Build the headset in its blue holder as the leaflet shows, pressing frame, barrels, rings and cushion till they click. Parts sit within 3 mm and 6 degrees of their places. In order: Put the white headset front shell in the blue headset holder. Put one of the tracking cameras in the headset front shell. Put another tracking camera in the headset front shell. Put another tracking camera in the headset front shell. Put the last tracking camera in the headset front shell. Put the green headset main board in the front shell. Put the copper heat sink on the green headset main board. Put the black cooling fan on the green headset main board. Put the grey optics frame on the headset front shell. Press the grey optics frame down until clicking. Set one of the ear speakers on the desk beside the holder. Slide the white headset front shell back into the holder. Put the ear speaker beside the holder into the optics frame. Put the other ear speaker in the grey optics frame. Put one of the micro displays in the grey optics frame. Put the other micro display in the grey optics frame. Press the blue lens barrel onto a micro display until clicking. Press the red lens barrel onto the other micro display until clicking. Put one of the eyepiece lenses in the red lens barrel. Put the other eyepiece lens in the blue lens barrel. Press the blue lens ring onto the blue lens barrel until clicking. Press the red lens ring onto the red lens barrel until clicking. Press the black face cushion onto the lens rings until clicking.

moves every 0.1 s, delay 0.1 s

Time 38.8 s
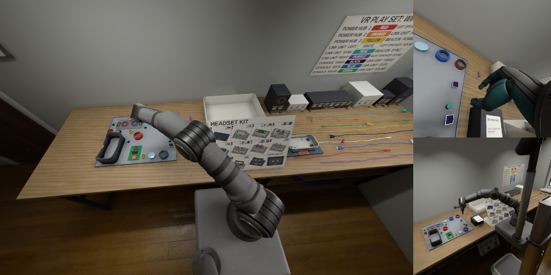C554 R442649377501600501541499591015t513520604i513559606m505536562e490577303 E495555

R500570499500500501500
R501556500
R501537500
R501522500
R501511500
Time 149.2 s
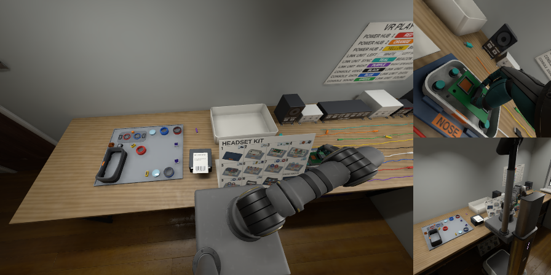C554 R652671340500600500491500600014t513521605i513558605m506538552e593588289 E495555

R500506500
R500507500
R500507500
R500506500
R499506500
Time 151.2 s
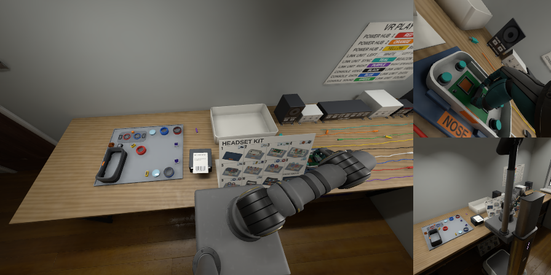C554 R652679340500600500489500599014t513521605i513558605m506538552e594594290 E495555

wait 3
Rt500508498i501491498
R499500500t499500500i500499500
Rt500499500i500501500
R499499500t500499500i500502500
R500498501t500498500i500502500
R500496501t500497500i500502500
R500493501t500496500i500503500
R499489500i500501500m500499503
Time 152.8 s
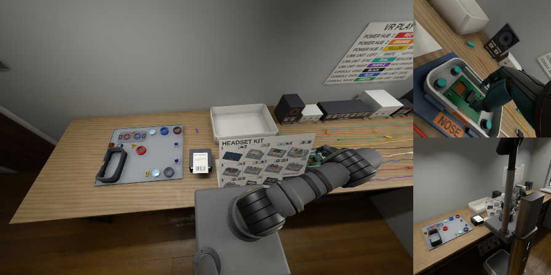C554 R652672340500600500489500599022t513515605i513563605m506536559e593589289 E495555

hold
Rm500500501
hold
Ri500501500
Rt500494501i500508500m499501505
Rt500479500i501524497m498509519
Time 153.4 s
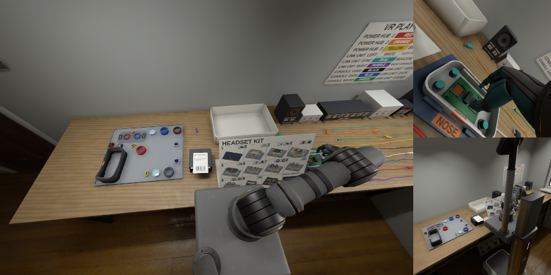C554 R652670340500600500489500599022t513515605i513563605m506536562e593588289 E495555

Rt499465493i503533492m498539534
Rt499463485i505536485m498566524
Rt500473485i504525487m499563508
Rm501539494
Rm501516494
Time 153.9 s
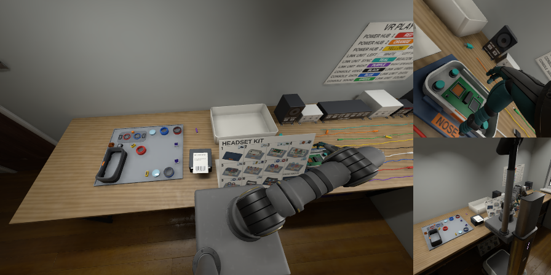C554 R652670340500600500489500599081t512474595i517605593m502595597e593588289 E495555

Rt500498497m501505497
R500495500t500502502i500497503m501498503
R500473500t500509507i500492507m500491508
R500447500t500511509i500488509m500488509
R499426501t500510507i501486509m500486509
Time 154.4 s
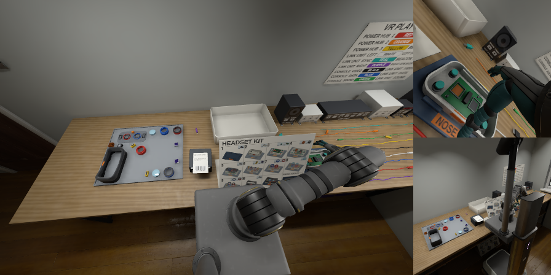C554 R652668340500600500489500599081t513472592i517606593m504607595e592587289 E495555

R497417503500499500500i500486508m500486507
R487420511500497501500t500504502i500487506m500487505
R475429522500495501500t500504502i500487504m500488502
R459450537499492501500t500506503i500490502m500489501
R448471549499489500500t500508503i500491500m500488500
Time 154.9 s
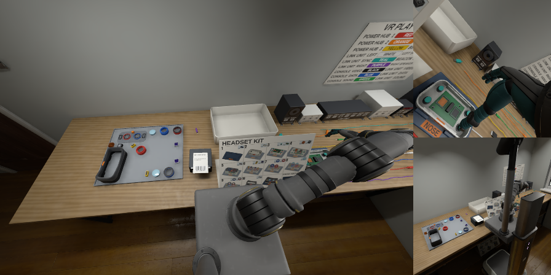C554 R650639343500600500487500599081t513483600i518585605m504586605e586573289 E495555

R440487557500486500500t500509504i500489500m500488500
R436495560500485500500t500511503i500489500m500488500
R435498560500485500500t500509501i500489500m500490500
R434499560500485500500t500511500i500496500m500495500
R433499559500484500500t500511500i500496500m500497500
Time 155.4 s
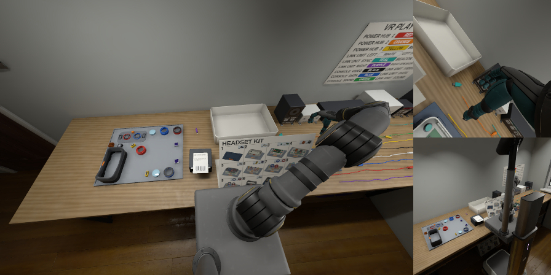C554 R628632363500600500470500595059t513497605i517569606m504568606e577567295 E495555

R432499557500484501500t500511500
R428500552500484501500t500501500i500499500e477501524
R424500544500485500500t500504500i500495499m500497499
R419500536501485500500t500502500i500499500m500499500
R417500530501485500500t500504500
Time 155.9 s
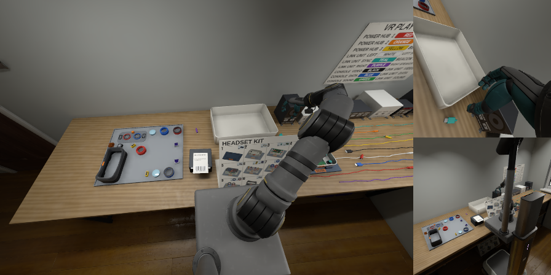C554 R601632385500600499451500587044t513507605i517564605m504564605e569567305 E495555

R415500526500485500500t500505500m500501500
R415499525500485500500i500498500m500499500
R414499524500485500500t501510499i500494499m500497499
R414499523500485501500t500501500i500501500m500501500
R414500520500485501500
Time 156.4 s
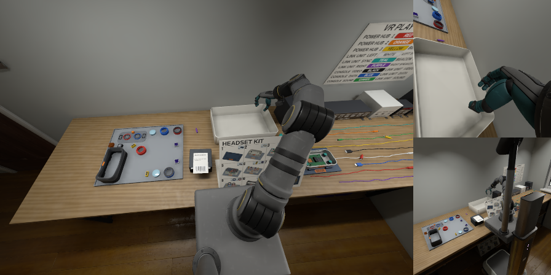C554 R569632396501600500434500575035t513515605i517562605m504563605e558564309 E495555

R413500516500485501500
R413500507500485500500
R413499499500485500500
R413499490500485500500
R413499485500485500500
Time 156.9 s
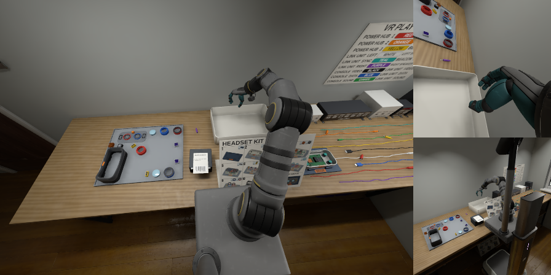C554 R535632401500600500420500561038t513514605i517564606m504565605e548565313 E495555

R413499482500485500500
R413499482500485501500
R414500481500485501500
R414500480500485501500
R416500476500485500500
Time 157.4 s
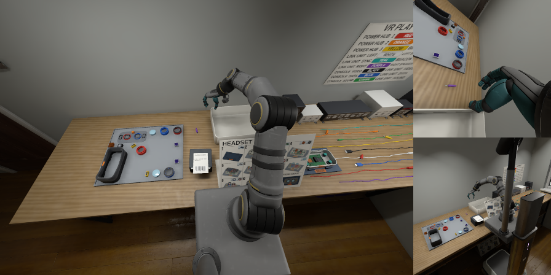C554 R502632396500600500410500543038t513514605i517564606m504565605e538562313 E495555

R418500470500485500500
R422501461500484500500
R426502454500484501500
R429503448500484501500
R431503445500485501500e474495487
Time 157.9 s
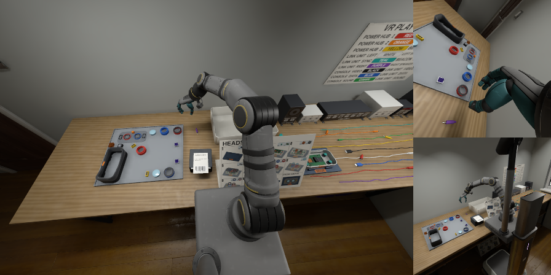C554 R470633384500600500403501524038t513514605i517564606m504565605e527563313 E495555

R432503444500485500500e473497488
R433504444500485500500e472500489
R434506444500484500500
R436513445500484500500
R446530454500488501500
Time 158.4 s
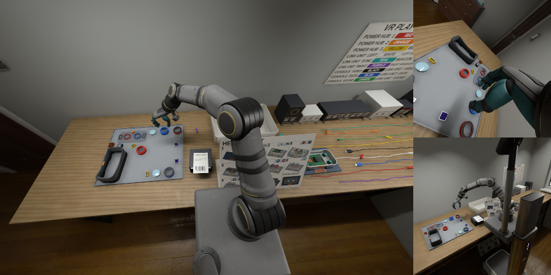C554 R443634363500600500400500503038t513514605i517564606m504565605e517561309 E495555

R459551465500492501500
R476569479
R489575489
R497558495
R500534498
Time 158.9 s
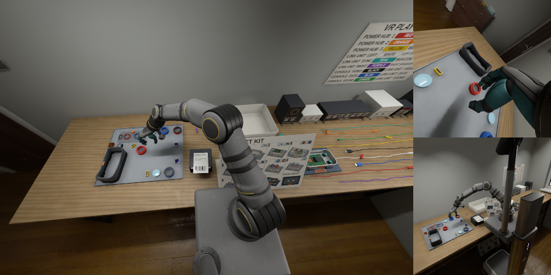C554 R427653350500600500400500492038t513514605i517564606m504565605e508570313 E495555

hold
hold
hold
hold
hold
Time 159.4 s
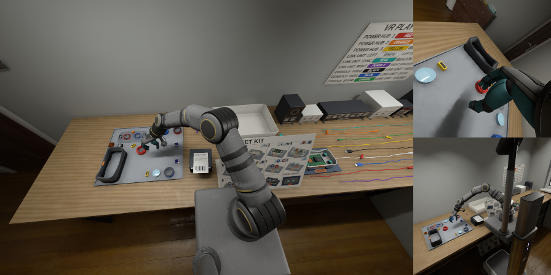C554 R427662349500600500400500492038t513514605i517564606m504565605e507574315 E495555

hold
R502499500
hold
hold
R502499501
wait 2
R501499500
hold
B501503500
B503512500
B505524500
